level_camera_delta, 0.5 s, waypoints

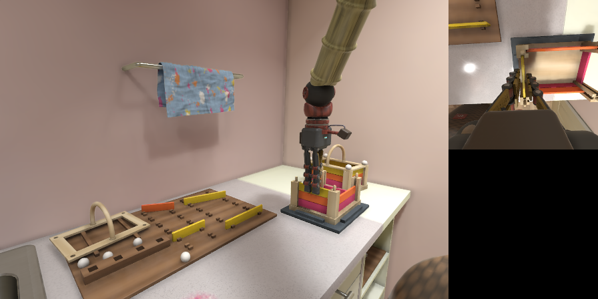R 272 242 686, 1 100 -1, 74 0 68, 15. Base. Camera 351, 0 18 98, 100 1 0

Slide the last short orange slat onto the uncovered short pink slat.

R489458502500497500503 B500500500
